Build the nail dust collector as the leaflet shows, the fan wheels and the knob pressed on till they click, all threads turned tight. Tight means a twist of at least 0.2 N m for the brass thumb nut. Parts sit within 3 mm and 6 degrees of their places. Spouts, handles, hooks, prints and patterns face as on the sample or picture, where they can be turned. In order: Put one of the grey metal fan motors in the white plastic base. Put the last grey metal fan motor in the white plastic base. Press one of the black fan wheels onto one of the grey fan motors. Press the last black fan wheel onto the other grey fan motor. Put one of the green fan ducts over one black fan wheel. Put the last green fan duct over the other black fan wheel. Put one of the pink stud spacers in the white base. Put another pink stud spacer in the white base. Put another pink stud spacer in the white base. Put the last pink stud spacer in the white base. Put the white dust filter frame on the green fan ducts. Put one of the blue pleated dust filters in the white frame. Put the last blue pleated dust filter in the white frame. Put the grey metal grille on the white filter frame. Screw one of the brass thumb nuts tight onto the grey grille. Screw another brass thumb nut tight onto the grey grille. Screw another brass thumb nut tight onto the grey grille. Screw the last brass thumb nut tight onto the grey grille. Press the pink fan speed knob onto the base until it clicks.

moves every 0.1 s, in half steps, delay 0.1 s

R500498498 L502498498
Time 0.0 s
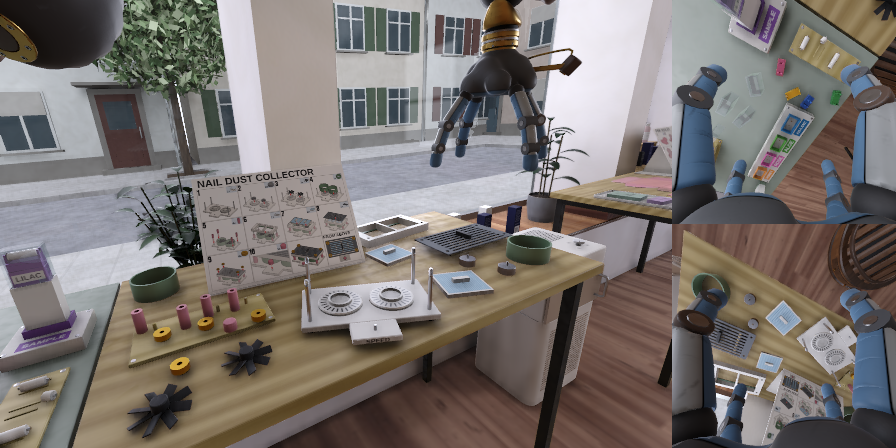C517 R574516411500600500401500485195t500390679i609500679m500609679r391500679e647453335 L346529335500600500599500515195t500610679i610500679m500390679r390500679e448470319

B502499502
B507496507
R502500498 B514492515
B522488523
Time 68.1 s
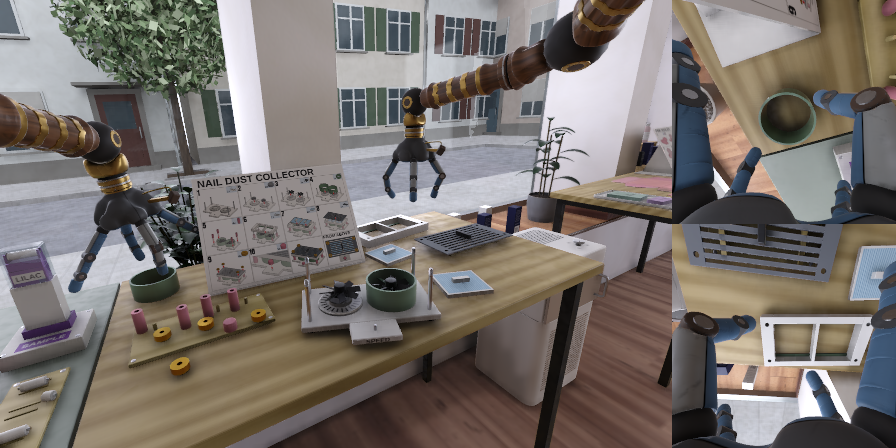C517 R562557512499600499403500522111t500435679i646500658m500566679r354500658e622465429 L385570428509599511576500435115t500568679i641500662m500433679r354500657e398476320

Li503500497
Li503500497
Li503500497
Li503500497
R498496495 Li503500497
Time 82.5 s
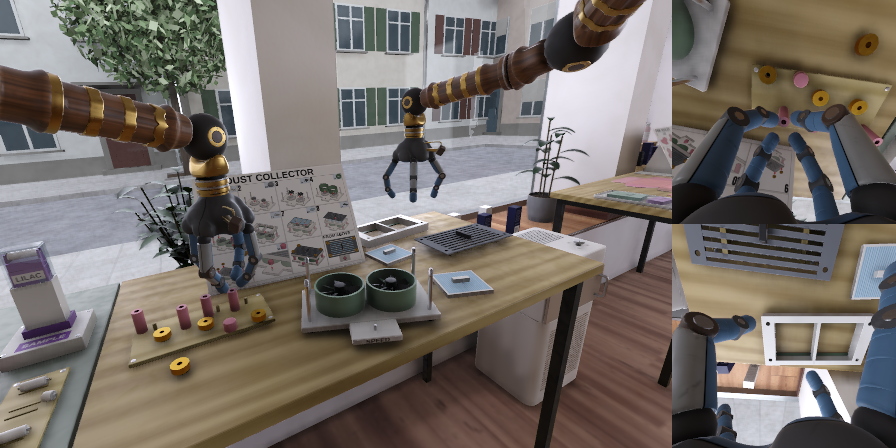C517 R562557512500600500403500522111t500435679i646500658m500566679r354500658e622465429 L442572401500600500482500402030t500526678i524500678m500476678r476500678e392469314

L499528497t500496501m500503501
L499516497t500495500i496500500m500505500r504500500
Lt500494500i495500500m500505500r505500500
L500500496t500494500m500506500r505500500
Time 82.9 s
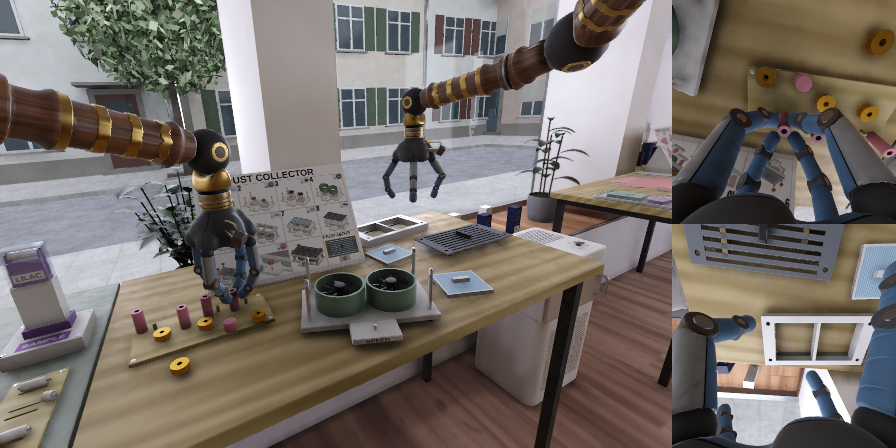C517 R562557512500600500403500522111t500435679i646500658m500566679r354500658e622465429 L442577401500600500482500402023t500521679i521500679m500479679r479500679e393473314

Lt500495500i495500500m500506500r505500500
Lt500494500i495500500m500506500r505500500
Lt500498499i499500500m500503499r501500500
Lt500495496i494500496m500508495r506500496
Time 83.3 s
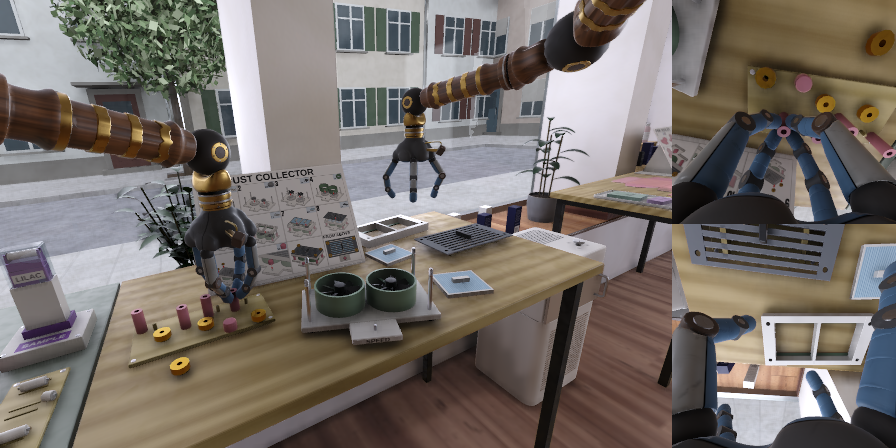C517 R562557512500600500403500522111t500435679i646500658m500566679r354500658e622465429 L442577401500600500482500402015t500517681i518500680m500482681r482500680e393473314

Lt500491494i489500493m500514492r512500493
Lt500488493i485500491m500517490r516500491
L499494497i487500493r515499492
L499484497i487501493m501516491e500488509
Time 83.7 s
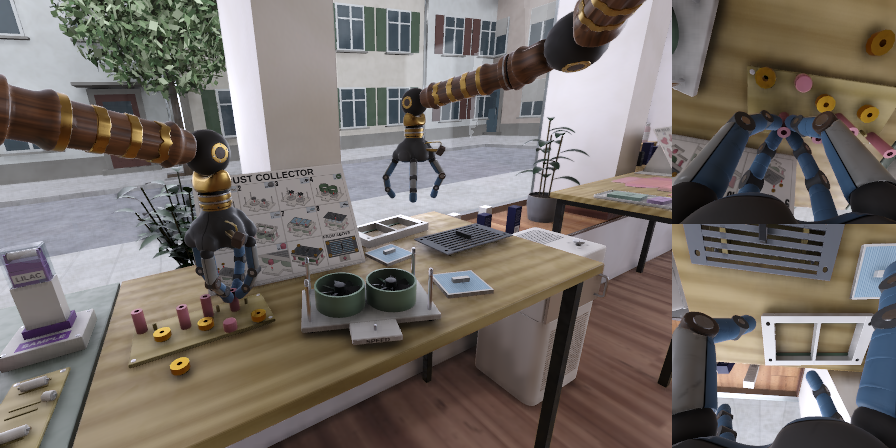C517 R561557513500600500403500522111t500435679i646500658m500566679r354500658e622465429 L442577401500600500482500402013t500516679i516499678m499483679r484500679e393473314

L501468498r514499492
L501450498
L512434499
L537426503e501468525
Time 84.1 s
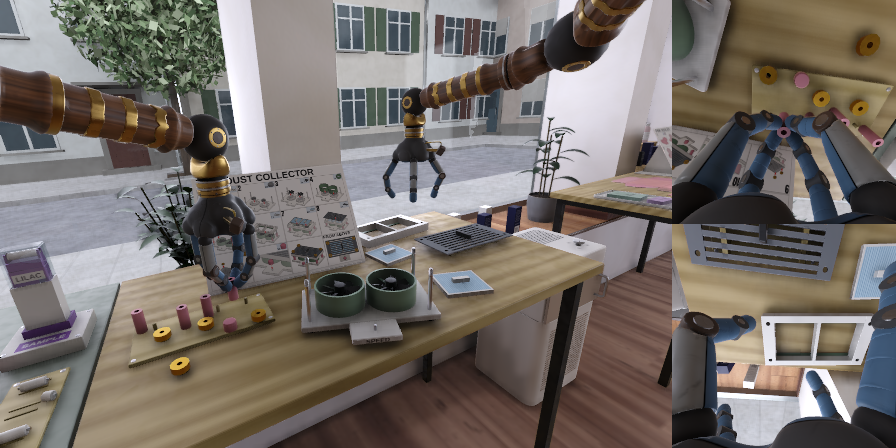C517 R562557512500600500403500522111t500435679i646500658m500566679r354500658e622465429 L442569401500600500482500402013t500516679i516500678m500483679r484500678e392469314

L564430505e511470541
L583444508500498500500e523484552
L594460509498494499500e533494559
L598464510500494500500
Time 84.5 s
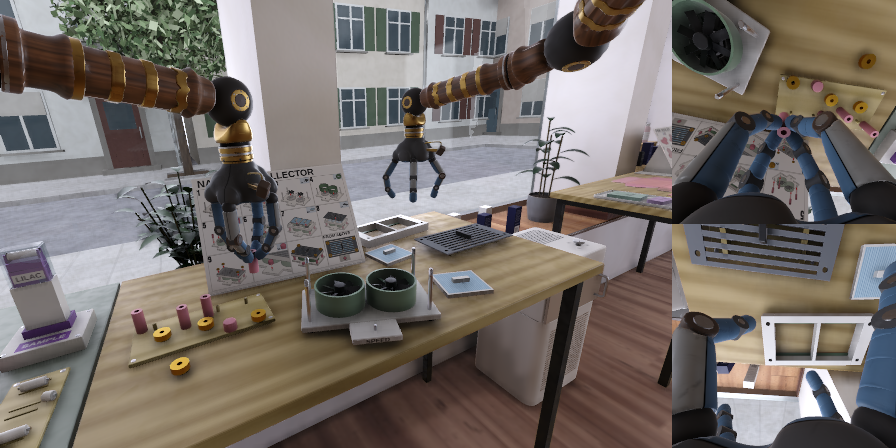C517 R562557512500600500403500522111t500435679i646500658m500566679r354500658e622465429 L457556403500600500483500401013t500516679i516500678m500483679r484500678e393463320

L598466510500494500500
L600472509500494500500
L601480508500494500500e553504564
L603488509501494498500e557502564
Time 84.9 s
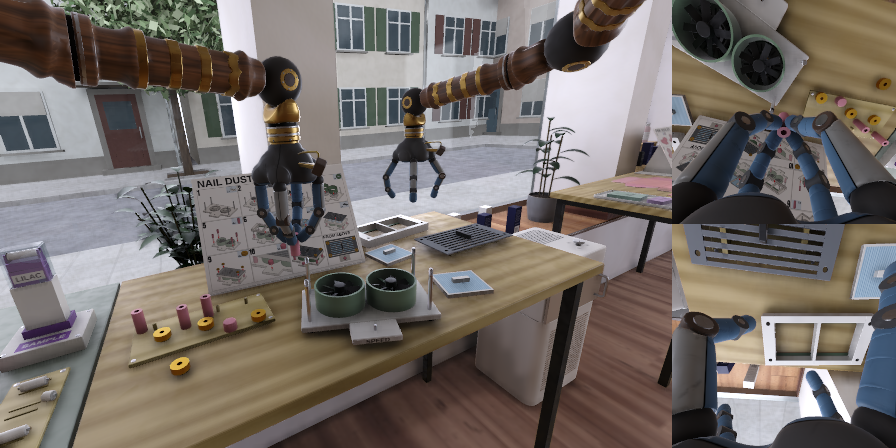C517 R562557512500600500403500522111t500435679i646500658m500566679r354500658e622465429 L479549405499600500488500401013t500516679i516500678m500483679r484500678e402463333

L602490510501496498500
L604492511500496500500
L605494510500494500500
L603494509501494498500e574508554
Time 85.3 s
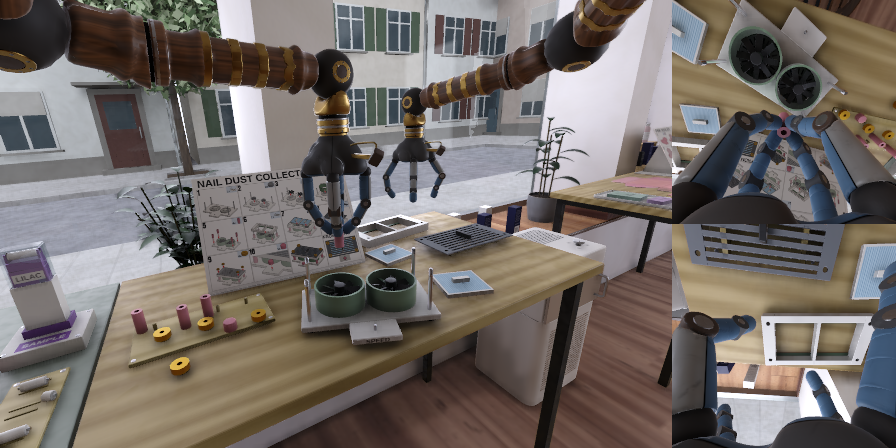C517 R562557513500600500403500522111t500435679i646500658m500566679r354500658e622465429 L502547408499600499492499400013t500516679i516500678m500483679r484500678e416465347

L602494510501494498500e575504551
L602492510503494499500e581506549
L598494509503494499500e581506544
L589494506501496498500e573504536
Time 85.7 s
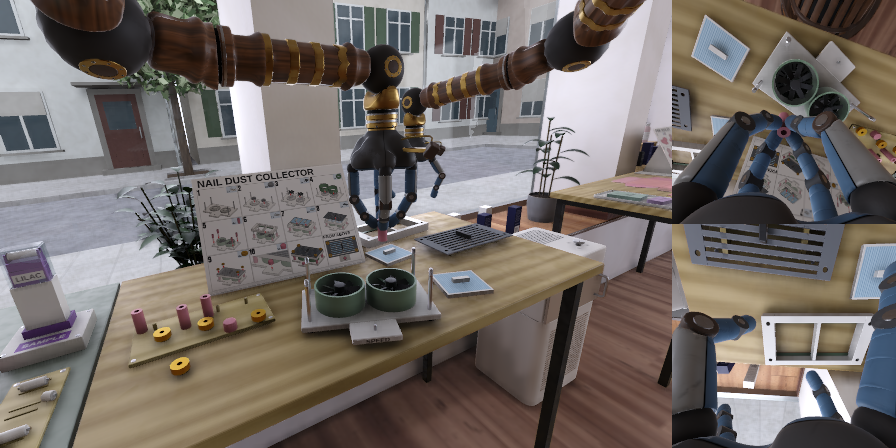C517 R562557513500600500403500522111t500435679i646500658m500566679r354500658e622465429 L522547411499600500496499400013t500516679i516500678m500483679r484500678e433466358

L572494504501496498500e562502528
L546496503
L524496501
hold
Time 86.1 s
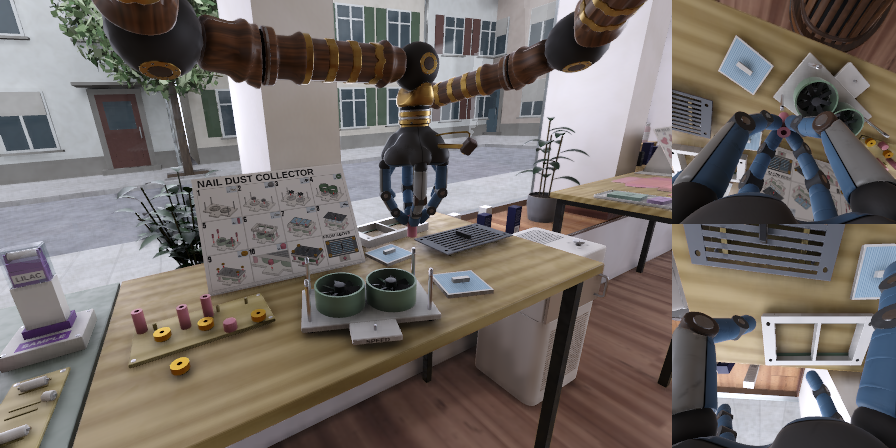C517 R562557513500600500403500522111t500435679i646500658m500566679r354500658e622465429 L538546413499600500500500400013t500516679i516500678m500483679r484500678e446466365

L502498496
hold
hold
L499516497504500502500
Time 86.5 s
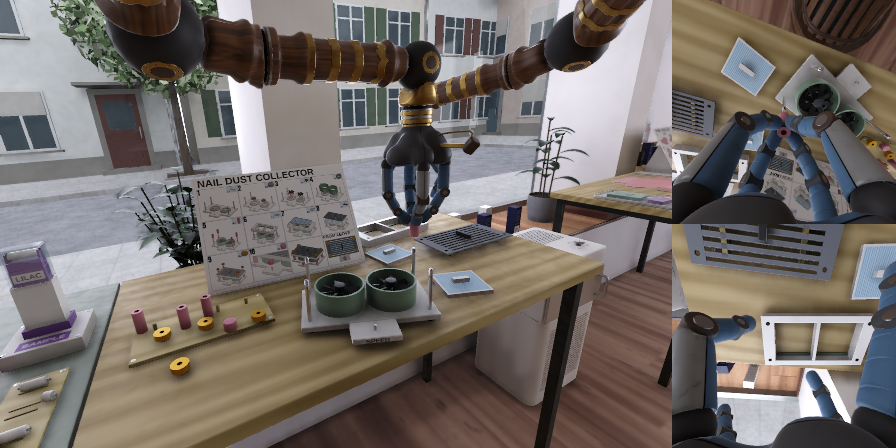C517 R561557512500600500403500522111t500435679i646500658m500566679r354500658e622465429 L539546413500600500499500400013t500516679i516500678m500483679r484500678e447466365

L500530496505500503500t500490495i487502493m502516491r514498492
L500532496
L499524497
L497518496
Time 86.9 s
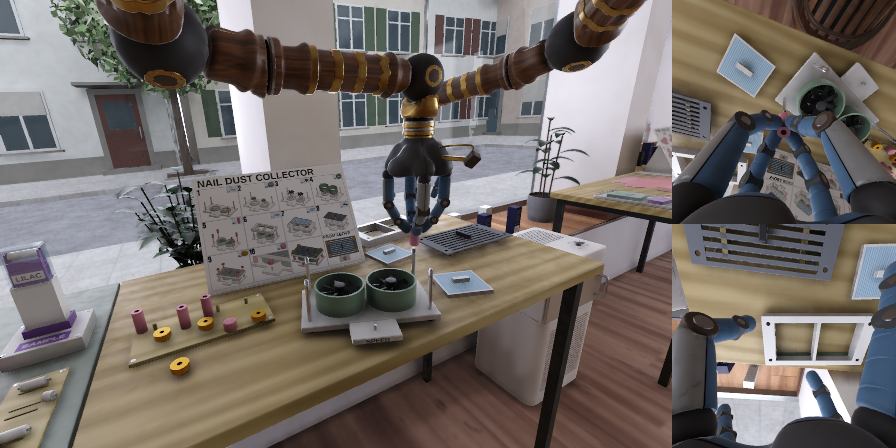C517 R562557512500600500403500522111t500435679i646500658m500566679r354500658e622465429 L539552413499600502499502400013t500516679i517500678m500483679r484500678e447469364

L500514496
hold
L499500497
hold
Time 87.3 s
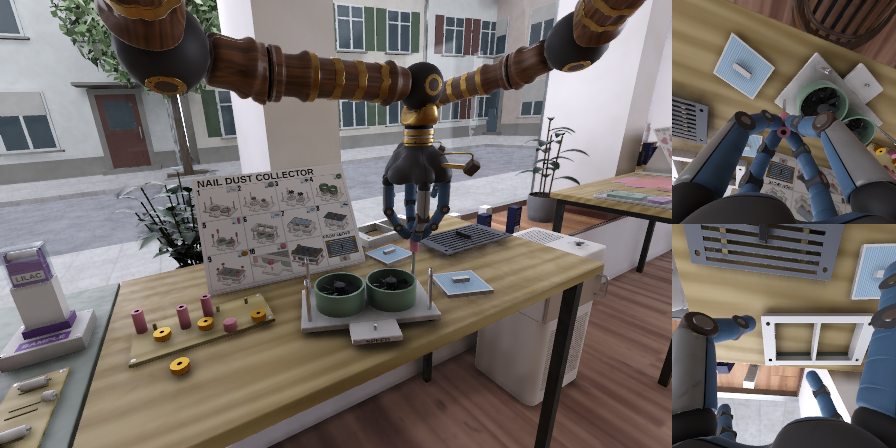C517 R562557512500600500403500522111t500435679i646500658m500566679r354500658e622465429 L539554413499600502499502400013t500516679i517500678m500483679r484500678e448471364

hold
L499514497e507500504
L499532497
L500552496
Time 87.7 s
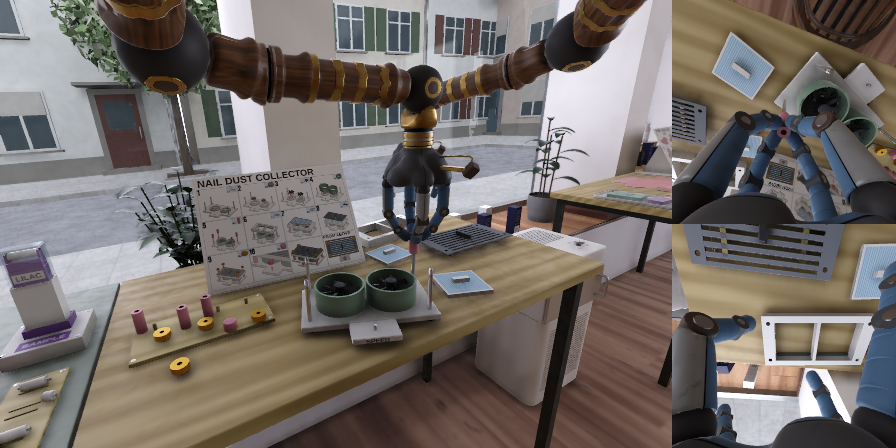C517 R562557512500600500403500522111t500435679i646500658m500566679r354500658e622465429 L539557413499600502499502400013t500516679i517500678m500483679r484500678e448471364

L499566497
L499564497e517530493
L500554496t500492496i490501495m500513493r510500494e516522495
L500538496t500497499i497500498m500504498r504500498
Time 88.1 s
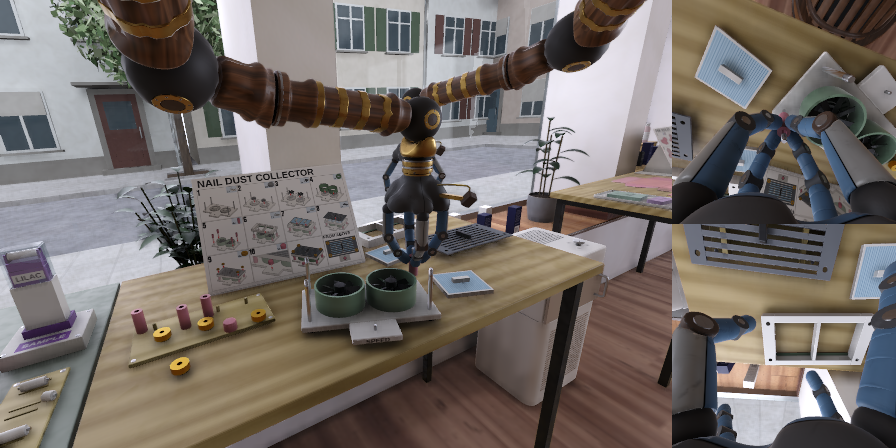C517 R561557513500600500403500522111t500435679i646500658m500566679r354500658e622465429 L539570413499600502499502400013t500516679i517500678m500483679r484500678e450477362

L500522496t500501500i501500500m500499500r499500500
L499508497t500501500
Lt500502500i502500500m501498500r499500500
Lt500502500i502500500r498500500
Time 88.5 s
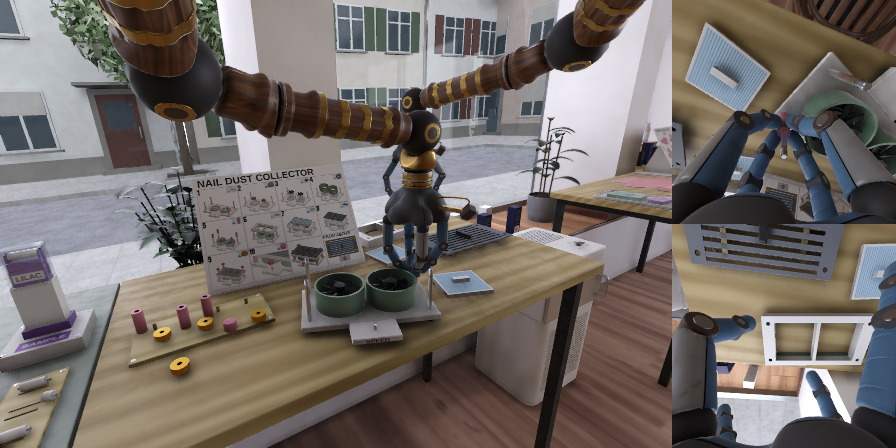C517 R562557512500600500403500522111t500435679i646500658m500566679r354500658e622465429 L539575413499600502499502400017t500518679i518500678m500482680r482500679e452480361

Lt500506500i506500500m500494500r495500500
Lt500505499i505500500m500495499r495500499
Li503500500m500497499r497500500
L499496497
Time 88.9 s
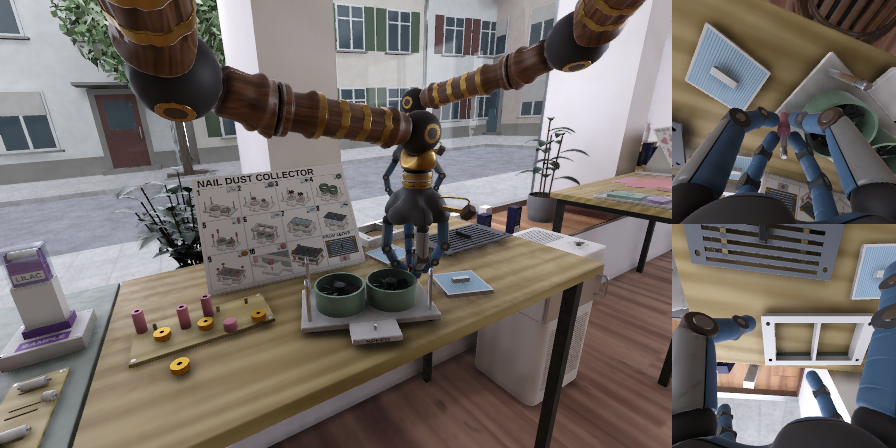C517 R562557512500600500403500522111t500435679i646500658m500566679r354500658e622465429 L539575413499600502499502400025t500523679i522500678m500478679r478500678e451480361

L499486497
L499472497
L499450497
L493434496e488468512
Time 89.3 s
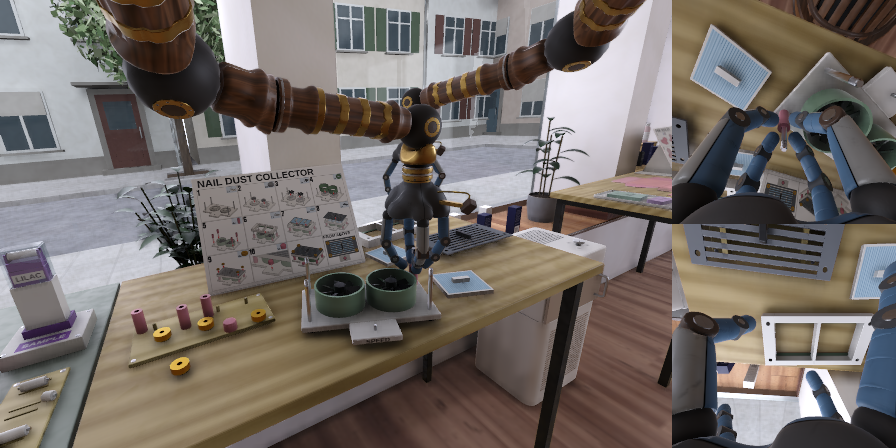C517 R562557512500600500403500522111t500435679i646500658m500566679r354500658e622465429 L539572413499600502499502400027t500524678i523500678m500477679r477500679e451479361

L468428493e466462505
L441438489t500502500i503500500m500497500r497500500e445468490
L414462484e428482473
L398488481e423494462
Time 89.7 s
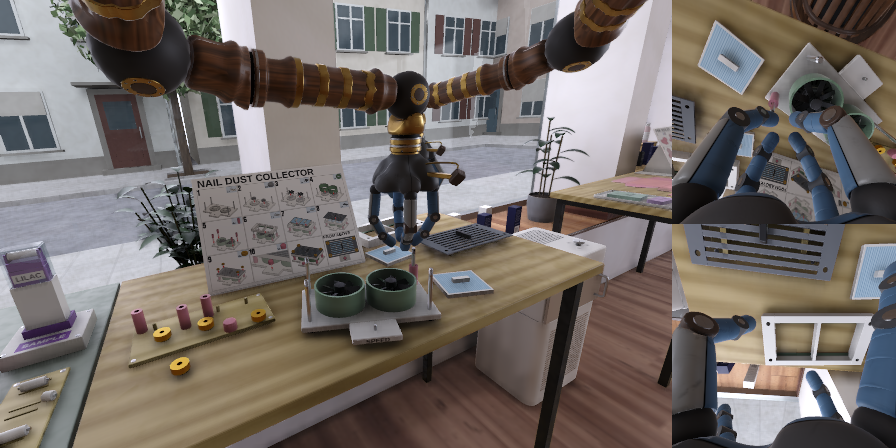C517 R562557513500600500403500522111t500435679i646500658m500566679r354500658e622465429 L533558412499600503499503400028t500524678i524500678m500476679r477500679e442472361

L393500481497500501500e422498455
L395500482e425492454
L395498482e428490451
L395498482e430492447
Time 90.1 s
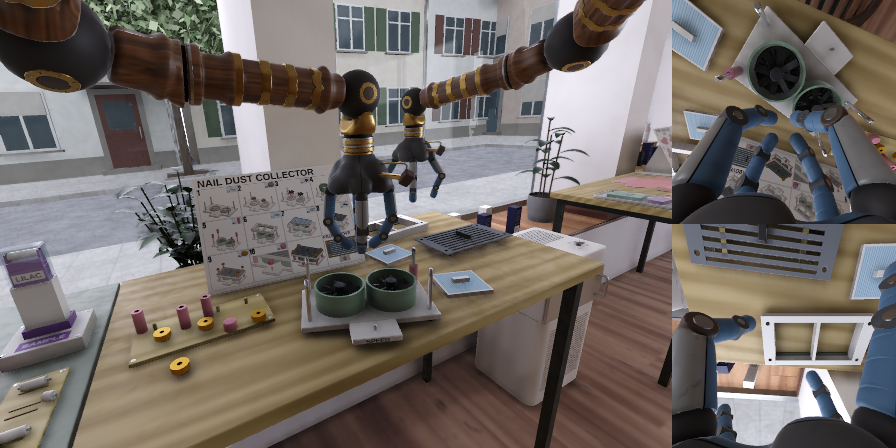C517 R561557512500600500403500522111t500435679i646500658m500566679r354500658e622465429 L507557408499600502499502400032t500526678i526500678m500474679r474500679e424470351

L394498483498500499500e434490445
L393500482e438488445
L393502481e443488443
L395508482e448492443
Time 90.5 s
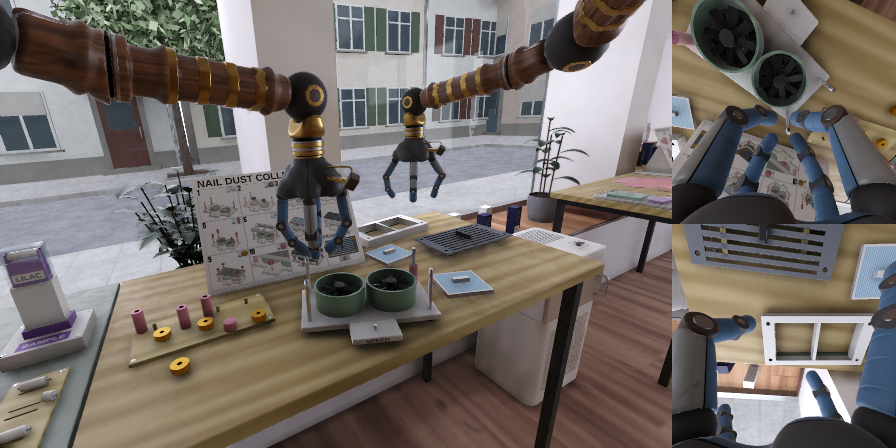C517 R562557512500600500403500522111t500435679i646500658m500566679r354500658e622465429 L484557404500600501499501400032t500526678i526500678m500474679r474500679e408467338

L397512482e454494444
L397518482e459496444
L397520482e463496444
L398522481498500499500e467498446
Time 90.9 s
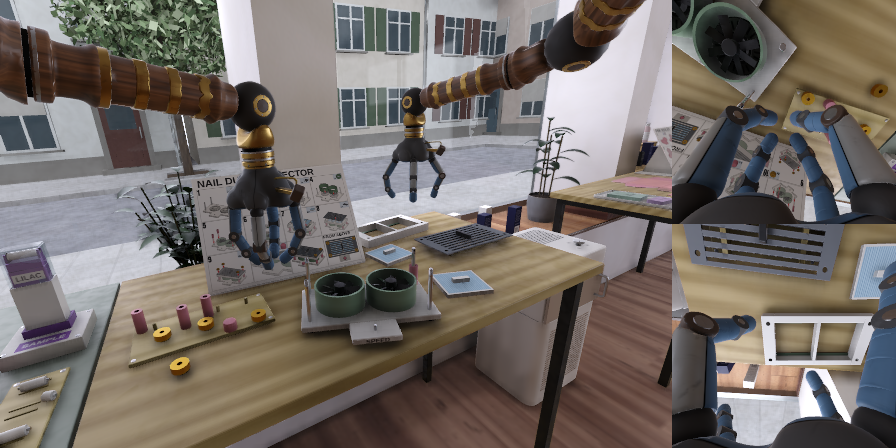C517 R562557512500600500403500522111t500435679i646500658m500566679r354500658e622465429 L461560401500600501499501400032t500526678i526500678m500474679r474500679e397466324

L396522480e471498450
L400522482e477502453
L410520484e482502460
L426516488e487498471
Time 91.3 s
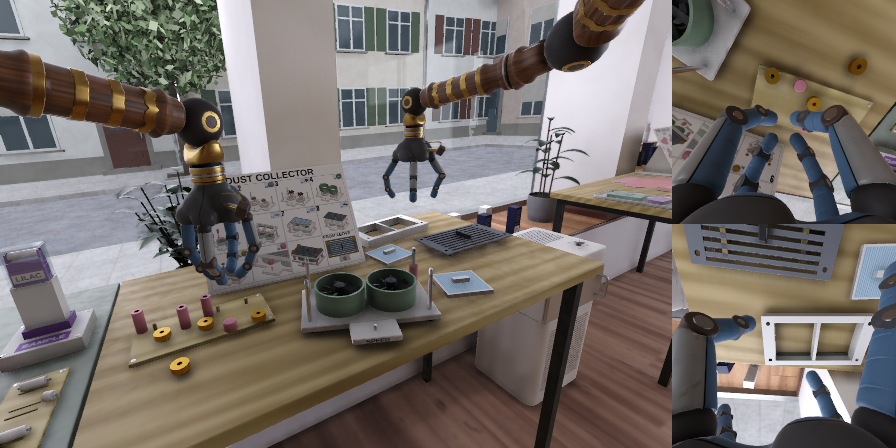C517 R561557512500600500403500522111t500435679i646500658m500566679r354500658e622465429 L439565397500600500499500400032t500526678i526500678m500474679r474500679e389465311

L447510489
L470504492
L487502496
hold
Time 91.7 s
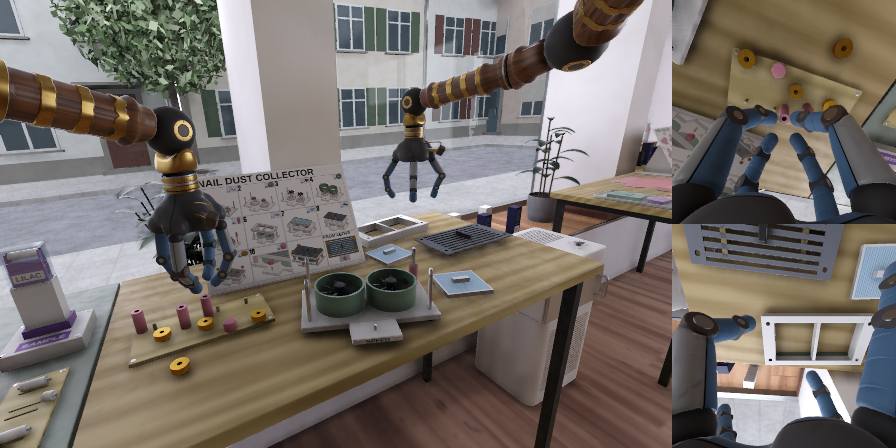C517 R561557512500600500403500522111t500435679i646500658m500566679r354500658e622465429 L429567396500600500499500400032t500526679i526500678m500474679r474500679e387465305

hold
L502500496
L501510498
L501524498
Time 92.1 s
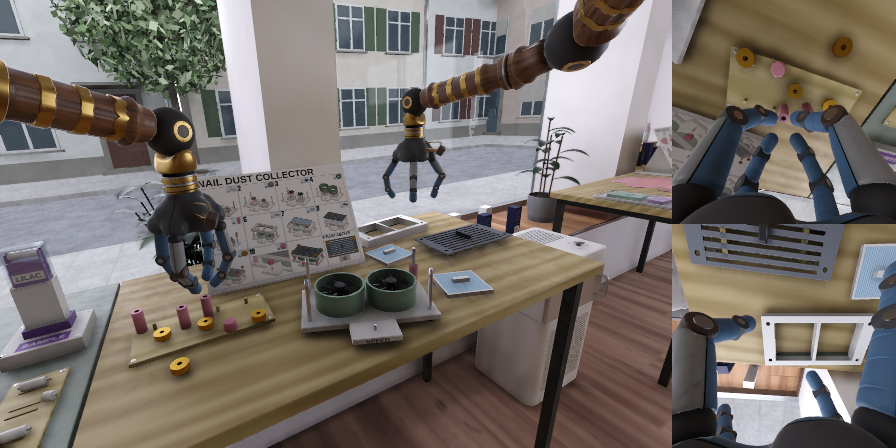C517 R562557512500600500403500522111t500435679i646500658m500566679r354500658e622465429 L429568396500600500499500400032t500526679i526500678m500474679r474500679e387465305

L501534498
L499538497t500498500i498500500m500502500r503500500
L499530497t500496500i496500500m500504500r505500500
L502520496t500496500m500504500
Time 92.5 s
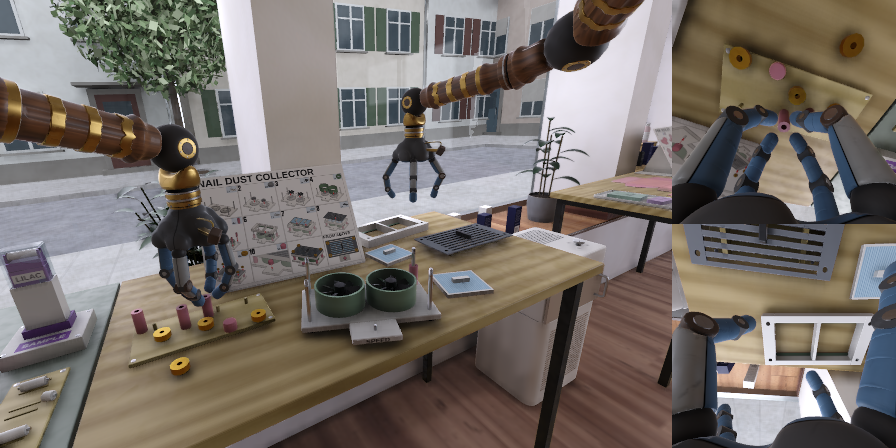C517 R561557512500600500403500522111t500435679i646500658m500566679r354500658e622465429 L429575396500600500499500400030t500525679i525500678m500475679r475500679e388469306

L499508497t500496500i496500500m500505500r505500500
Lt500496500i496500500m500505500r505500500
L499498497t500496500i496500500m500505500r505500500
Lt500496500i496500500m500505500r506500500
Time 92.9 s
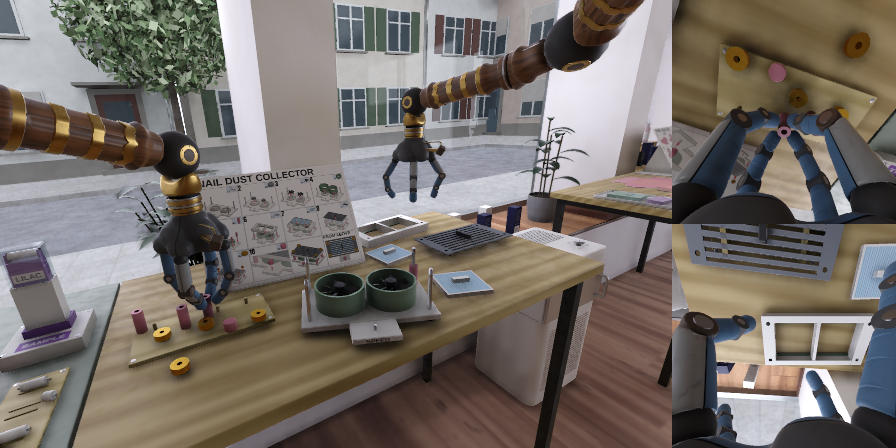C517 R562557512500600500403500522111t500435679i646500658m500566679r354500658e622465429 L429577396500600500499500400021t500520679i521500679m500479679r480500679e389471306

Lt500496500i495500500m500505500r506500500
Lt500499500i499500500m500502499r502500499
Lt500496497i494500496m499507495r507500495
Lt500492495i488500493m499513492r513500492
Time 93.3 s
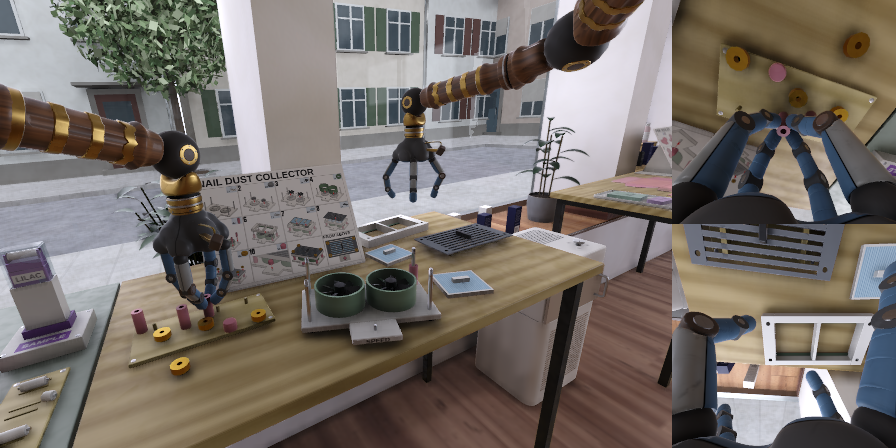C517 R562557512500600500403500522111t500435679i646500658m500566679r354500658e622465429 L429577396500600500499500400016t500518680i519500680m501482680r483500680e389471306

L499498497t500490494i485500491m499515491r516500491
L499488497t500492496i489500494m499512494r512500493e499490511
L499472497t500494497i491499496m499509496r510501495
L502450496
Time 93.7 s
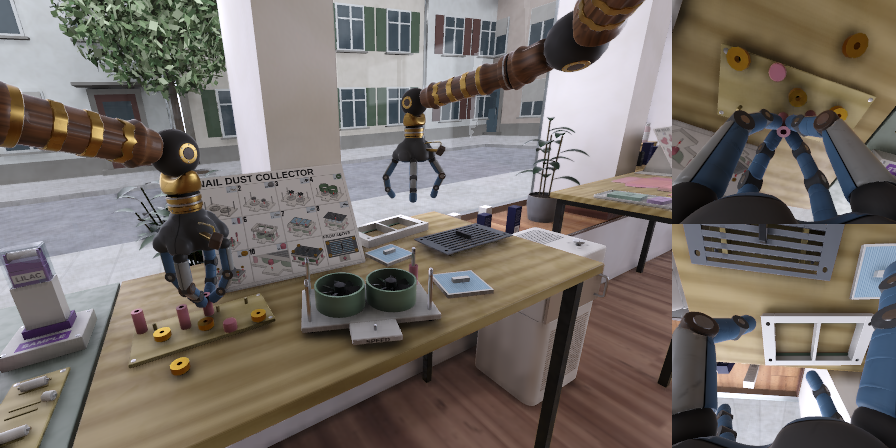C517 R561557512500600500403500522111t500435679i646500658m500566679r354500658e622465429 L429576396500600500499500400014t500517678i518501678m501483678r485500679e389470306

L512434495498500499500i491499495m499509495
L537430489e494466513
L565436481t500493496i489499494m499511494r511501494
L588448476t500492495i488499493m499512493r513501492
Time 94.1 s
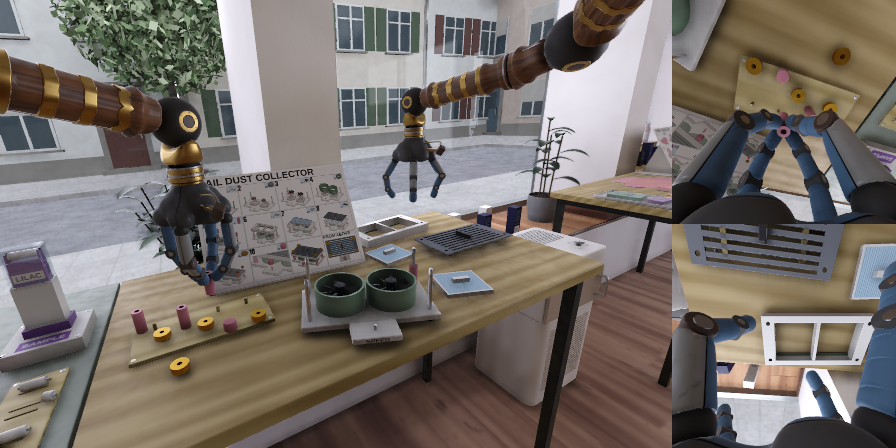C517 R561557512500600500403500522111t500435679i646500658m500566679r354500658e622465429 L435562395500600500499500400014t500517678i518500678m501483678r484500679e386463306

L597462475t500491495i487499493m498513493r514501492
L601470472e517502538
L601470472t500493496i489499494m498511494r512501493e521500544
L601468472t500492495i488499493m498512493r513501492e524504546
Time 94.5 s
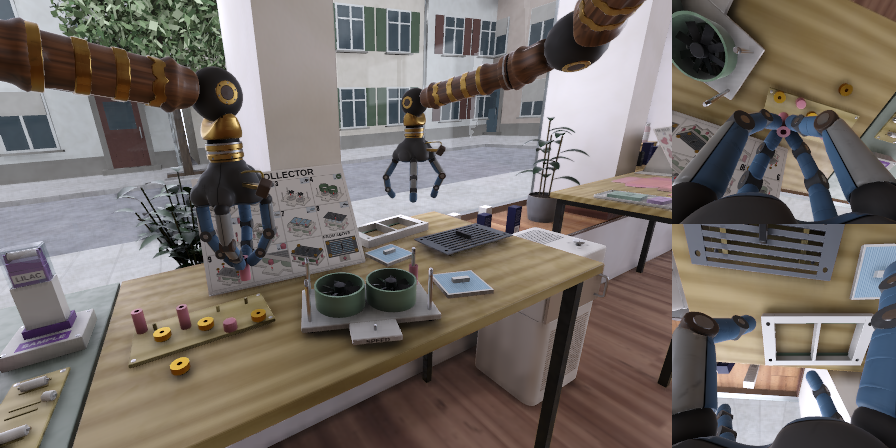C517 R562557512500600500403500522111t500435679i646500658m500566679r354500658e622465429 L456554389500600500499500400013t500517678i518500678m501484678r485500678e388462311

L600468474t500491495i487498493m498513493r514501492e528508547
L591472474e530508548
L579476476e528506543
L555482483t500492496i489499494m499512494r512502493
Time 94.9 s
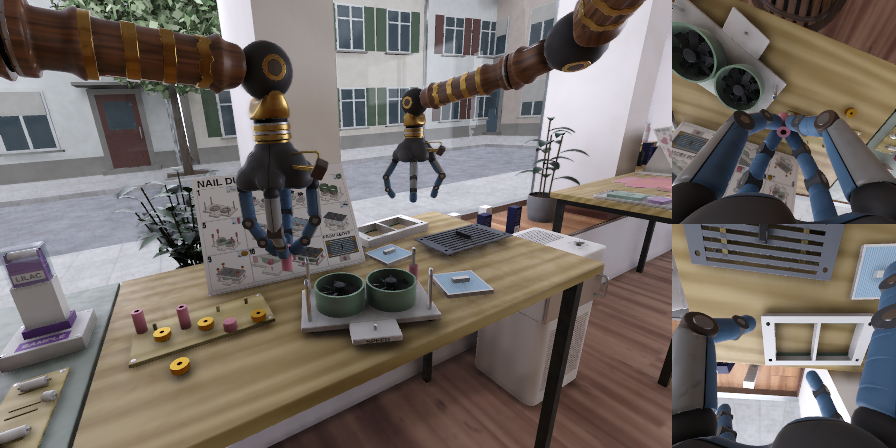C517 R562557512500600500403500522111t500435679i646500658m500566679r354500658e622465429 L477547384500600500499500400013t500517678i517500678m501484678r485500678e394462321

L531490491t500494497i491499496m499509496r509502495
L512496493
hold
hold
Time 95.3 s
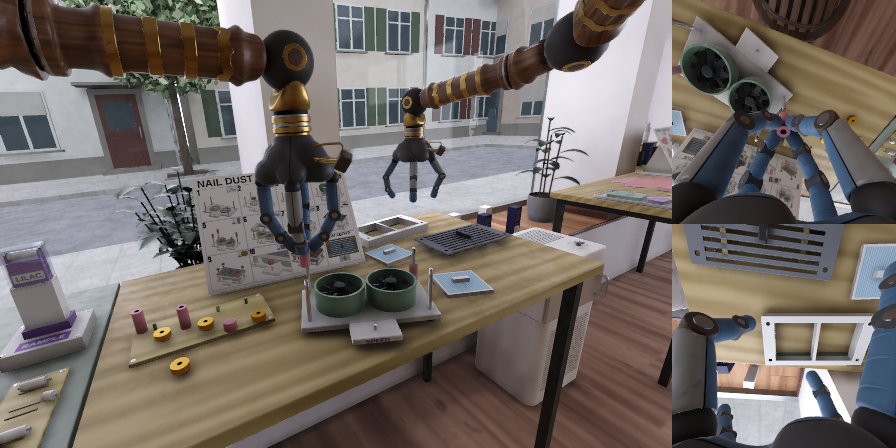C517 R561557512500600500403500522111t500435679i646500658m500566679r354500658e622465429 L483545383500600500499500400014t500517678i518500678m501483679r484500678e397463326

hold
L499516497501500498500
L497530496502500496500
L497532496504500497500
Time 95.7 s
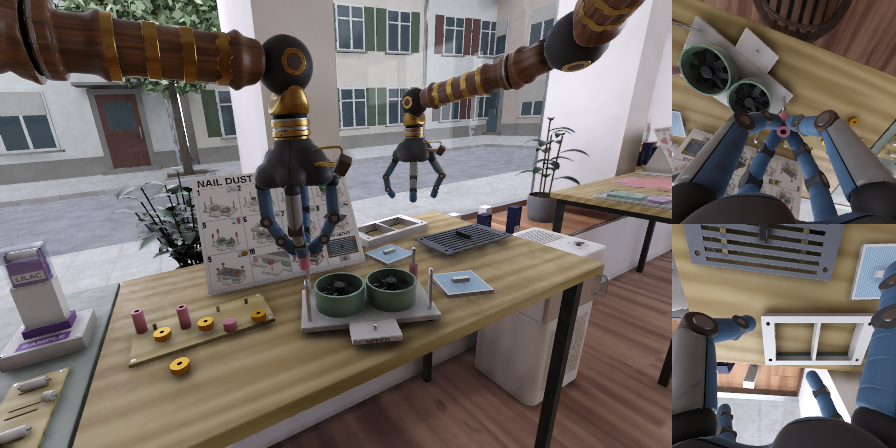C517 R562557512500600500403500522111t500435679i646500658m500566679r354500658e622465429 L483548383501600500499500400014t500517678i518500678m501483679r484500678e397464325

L499526497
L499520497
L499514497
hold
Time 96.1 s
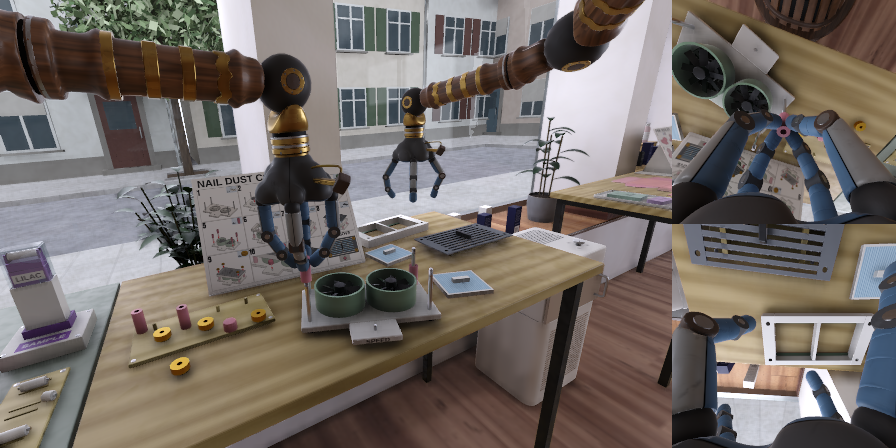C517 R562557512500600500403500522111t500435679i646500658m500566679r354500658e622465429 L483554383502600501499501400014t500517678i518500678m501483679r484500678e397468323

hold
hold
L499516497e503504504
L499534497e505510503
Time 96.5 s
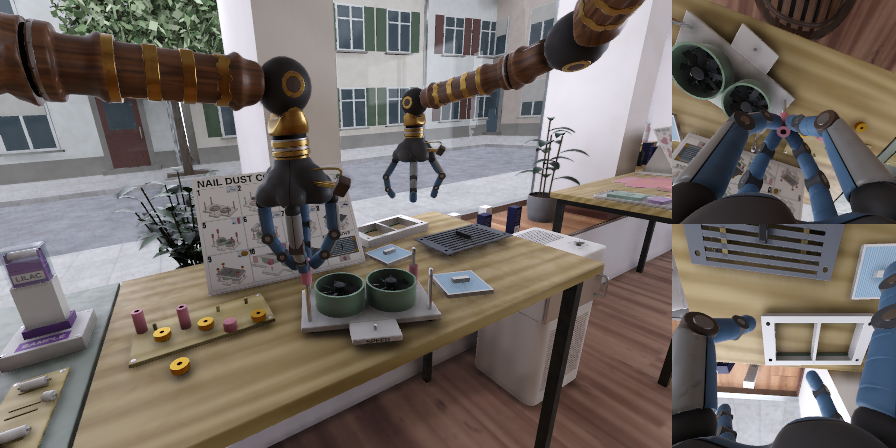C517 R562557512500600500403500522111t500435679i646500658m500566679r354500658e622465429 L483554383502600501499501400014t500517678i518500678m501483679r484500678e397469323

L499552497
L499564497i490499494m498510495
L499566497
L499554497t500495497i492499495m499508495r508501496
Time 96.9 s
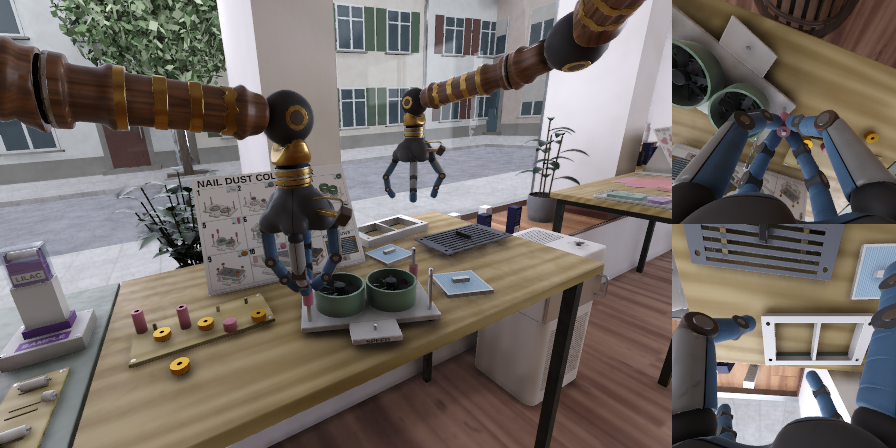C517 R562557512500600500403500522111t500435679i646500658m500566679r354500658e622465429 L483567383502600501499501400014t500517678i517500678m500483679r484500678e399473322

L499536497t500498499i497500499m500503499r503500499
L500520496t500501500i501500501m500499500r499500500e505506503
L500508496t500501500i502500501m500498500
Lt500502500i502500500m500498500r498500500
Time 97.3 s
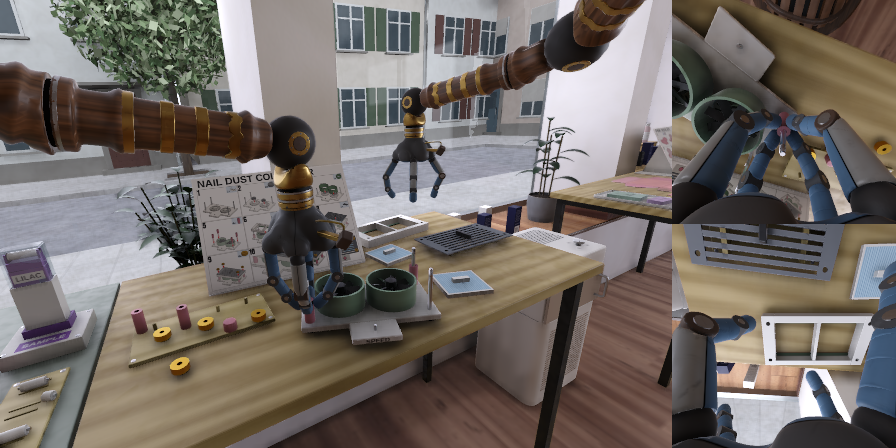C517 R562557512500600500403500522111t500435679i646500658m500566679r354500658e622465429 L483574382502600501499501400017t500518678i519500679m500482679r483500679e401478322

Lt500502500i503500500m500498500r498500500
Lt500503500i503500500m500497500r497500500
Lm500496500r496500500
L498496499t500502500r496500500
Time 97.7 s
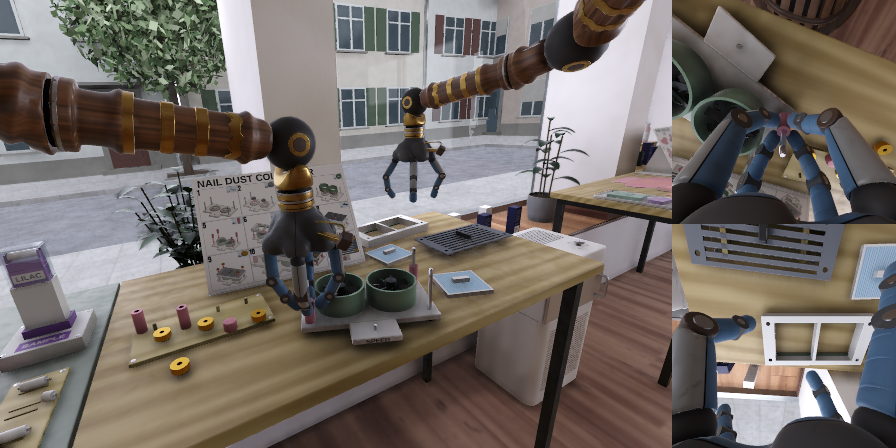C517 R562557512500600500403500522111t500435679i646500658m500566679r354500658e622465429 L483574382502600501499501400022t500521678i522500679m500480679r480500679e401478322

L499486497i501500500
L499474497
L499454497t500501500
L495440497
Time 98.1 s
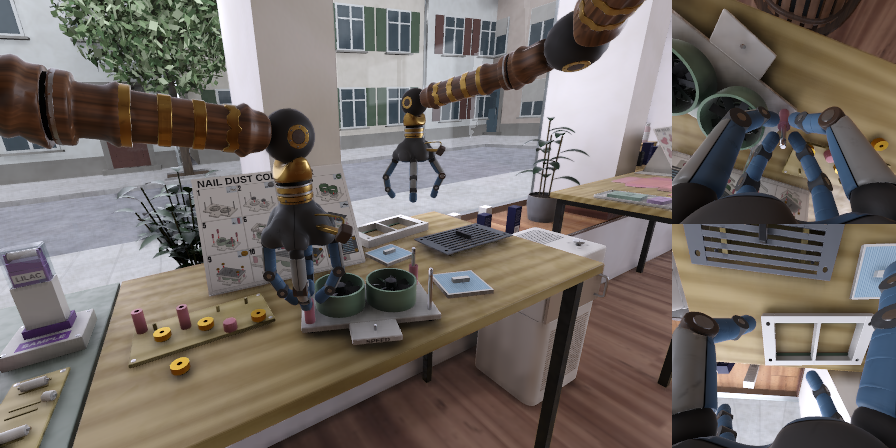C517 R562557512500600500403500522111t500435679i646500658m500566679r354500658e622465429 L483570383502600501499501400026t500522678i523500679m500477679r477500679e400477322

L474432498e478458496
L448436501t500503500i503500500m500497500r497500500
L422466504
L403498506
